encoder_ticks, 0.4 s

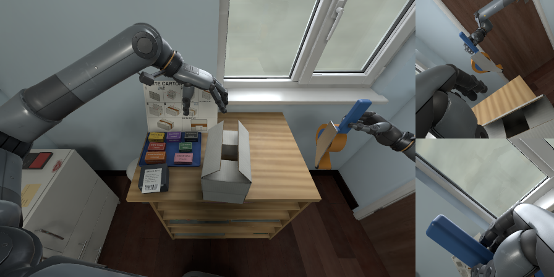R joints 33 54 -6 47 141 -79 -1, 626 -387 379, -7 100 0, 100 7 1, 16, tips 17 29 123, 25 61 124, 6 61 124, -14 61 120. L joints 52 64 -32 116 104 -69 -21, 525 86 450, 2 -14 -99, -20 97 -14, 95, tips 17 9 123, 29 -102 125, 6 -103 125, -18 -102 121. Torso joints 867. Base. Camera 125 12 770, 66 11 -74, 16 -99 0
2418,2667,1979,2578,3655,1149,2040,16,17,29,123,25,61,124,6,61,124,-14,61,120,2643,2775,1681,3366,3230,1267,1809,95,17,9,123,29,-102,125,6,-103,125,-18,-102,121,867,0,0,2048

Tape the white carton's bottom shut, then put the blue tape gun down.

2412,2668,1981,2588,3658,1152,2040,1,19,61,110,23,42,117,6,49,119,-14,58,119,2640,2778,1684,3371,3233,1267,1810,95,17,8,123,28,-102,125,6,-102,124,-17,-103,121,867,1,0,2049
